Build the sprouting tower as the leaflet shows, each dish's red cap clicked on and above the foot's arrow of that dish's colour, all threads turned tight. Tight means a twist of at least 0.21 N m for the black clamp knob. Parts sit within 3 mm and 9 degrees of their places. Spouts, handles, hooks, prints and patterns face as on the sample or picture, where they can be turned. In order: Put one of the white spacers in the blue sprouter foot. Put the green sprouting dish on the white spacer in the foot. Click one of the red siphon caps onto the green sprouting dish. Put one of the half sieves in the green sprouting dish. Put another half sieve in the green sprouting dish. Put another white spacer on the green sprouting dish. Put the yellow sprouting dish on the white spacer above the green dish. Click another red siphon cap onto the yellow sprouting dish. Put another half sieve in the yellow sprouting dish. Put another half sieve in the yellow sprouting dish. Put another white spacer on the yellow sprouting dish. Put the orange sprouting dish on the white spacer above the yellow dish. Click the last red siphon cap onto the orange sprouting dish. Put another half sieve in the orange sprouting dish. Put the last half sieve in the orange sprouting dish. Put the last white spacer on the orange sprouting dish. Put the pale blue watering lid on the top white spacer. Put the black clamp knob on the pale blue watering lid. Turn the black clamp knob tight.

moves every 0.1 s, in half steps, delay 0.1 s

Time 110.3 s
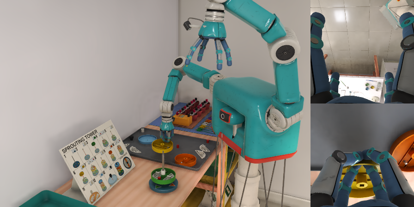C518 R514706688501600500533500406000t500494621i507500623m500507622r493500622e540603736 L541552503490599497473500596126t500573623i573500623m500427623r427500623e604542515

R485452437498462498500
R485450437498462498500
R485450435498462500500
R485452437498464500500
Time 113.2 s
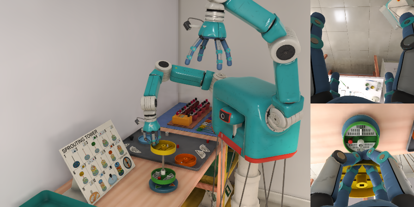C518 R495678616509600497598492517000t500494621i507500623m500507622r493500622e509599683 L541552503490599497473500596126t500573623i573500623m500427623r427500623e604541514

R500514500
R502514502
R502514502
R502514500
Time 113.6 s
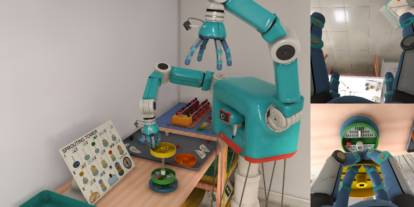C518 R495681616511599499598490517000t500494621i507500623m500507622r493500622e508601682 L541552503490599497473500596126t500573623i573500623m500427623r427500623e604541514

R502514500e499504494
R502514500
R500512500
R502510500
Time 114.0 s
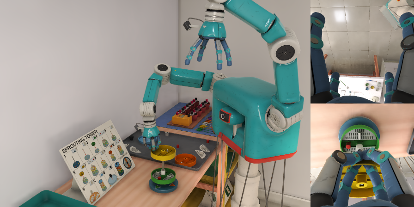C518 R495685616511599499598490517000t500494621i507500623m500507622r493500622e508603681 L541552503490599497473500596126t500573623i573500623m500427623r427500623e604542515

R502506500
hold
hold
hold
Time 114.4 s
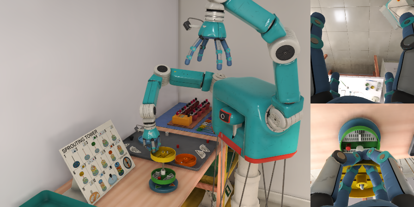C518 R495687616511599498598490517000t500494621i507500623m500507622r493500622e508604681 L541552503490599497473500596126t500573623i573500623m500427623r427500623e604542515

R502508500
R502522500500500498500
R500544500
R500560500500498500500t501532468i459500433m500458437r542500443
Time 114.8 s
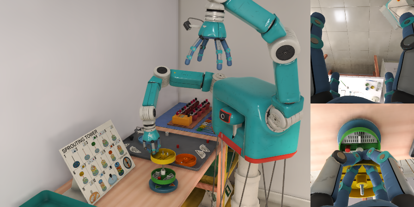C518 R495691616512599499598489517000t500494621i507500623m500507622r493500622e507606680 L541552503490599497473500596126t500573623i573500623m500427623r427500623e604542515

R500562500e496532483
R500552500e498526488
R500534500
R502522502t500526478i460500452m501461456r538500460
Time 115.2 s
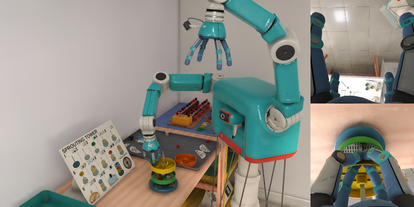C518 R495704616512599499598489518000t500494621i507500622m500507622r493500622e506613677 L541552503490599497473500596126t500573623i573500623m500427623r427500623e604542515

Rt500510494i481500488m500482489r516500490
R500500500500500500500t500499500i501500500m500501500r499500500
Rt500498500i502500500m500502500r498500500
Rt500498499i503500499m500503499r497500499
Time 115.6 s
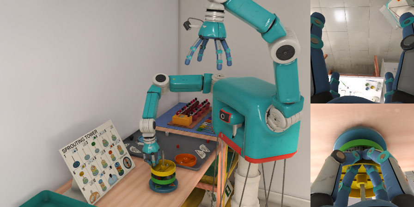C518 R495706615512599499598489518003t500492622i509500623m500508623r491500623e506615677 L541552503490599497473500596126t500573623i573500623m500427623r427500623e604542514

Rt500497499i504500499m500504499r497500499
Rt500493500i508500500m500508500r493500500
Rt500491501m500508500r493500501
Rt500495502i504500501r494500501
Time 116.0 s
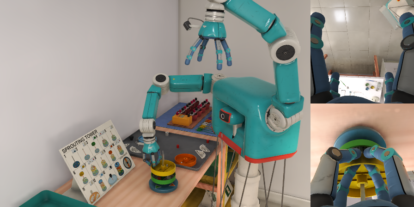C518 R495706616512599499598489518014t500487622i514500622m500514622r487500622e506616677 L541552503490599497473500596126t500573623i573500623m500427623r427500623e604542514

Rm500502501r498500501
hold
hold
Rm500499500
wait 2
R502482500
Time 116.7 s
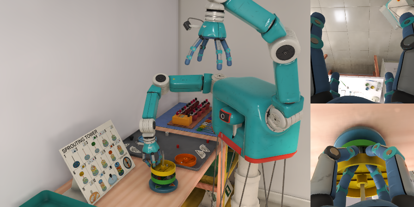C518 R495706616512599499598489518021t500483623i517500623m500517623r483500623e506615677 L541552503490599497473500596126t500573623i573500623m500427623r427500623e604542514

R504466503
R503448505
R508438513t500496500i504500500m500503500r496500500
R515458535500500502500m500504500
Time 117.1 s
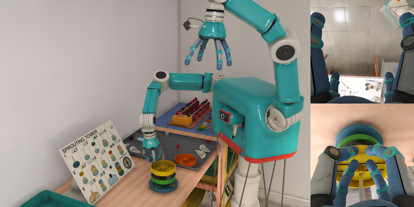C518 R495698616511599499598489518021t500483623i517500623m500517623r483500623e507612679 L541552503490599497473500596126t500573623i573500623m500427623r427500623e604542514

R523484560e510474556
R532508582500502502500m500502500e514482569
R537516594e520488582
R540522599502502502500e524494582
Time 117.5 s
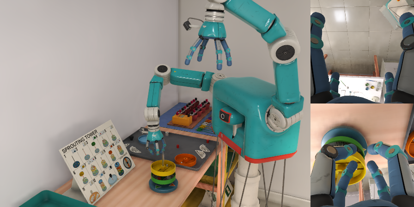C518 R501696630510600498598491517028t500479623i520500623m500521623r479500623e509606691 L541552503490599497473500596126t500573623i573500623m500427623r427500623e604542515

R540522599501502504500e529496579
R540522599
R538522601502502502500
R538524601502502502500
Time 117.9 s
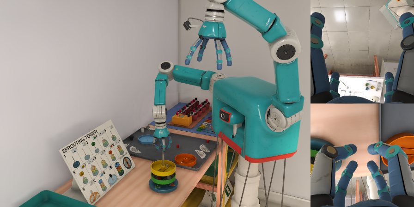C518 R509701652507600499598493516028t500479623i520500623m500521623r479500623e516605709 L541552503490599497473500596126t500573623i573500623m500427623r427500623e605541514

R538522599501502504500
R540522599
R540522599500502502500
R538522599500504502500
